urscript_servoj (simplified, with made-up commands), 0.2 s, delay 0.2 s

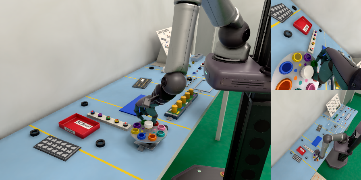R joints -46 51 9 112 108 -50 -32, 379 234 56, -3 -11 -99, 84 -55 4, 11, tips 17 29 107, 18 64 109, 6 45 63, -10 43 56, -22 42 51. Torso joints 756. Base. Camera 278 955 517, 18 -90 -41, -98 -19 0
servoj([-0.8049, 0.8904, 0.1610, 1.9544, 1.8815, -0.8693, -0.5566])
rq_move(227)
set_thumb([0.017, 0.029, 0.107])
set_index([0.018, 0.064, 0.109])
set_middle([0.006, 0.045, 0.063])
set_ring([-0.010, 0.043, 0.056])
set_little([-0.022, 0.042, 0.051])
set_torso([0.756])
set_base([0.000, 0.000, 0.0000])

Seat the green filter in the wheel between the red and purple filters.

rq_move(223)
set_thumb([0.017, 0.027, 0.107])
set_index([0.018, 0.066, 0.109])
set_ring([-0.011, 0.042, 0.057])
set_little([-0.022, 0.042, 0.052])
